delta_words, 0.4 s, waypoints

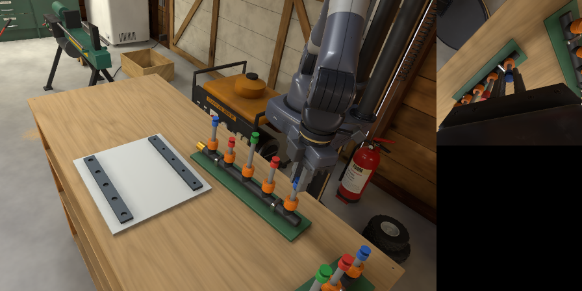R 222 445 479, 0 100 1, 29 0 -96, 18. Base. Camera 577, 6 60 80, 100 -10 0

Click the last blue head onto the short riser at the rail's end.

R right 1 down 9 tipaway 0 close 18 B500500500
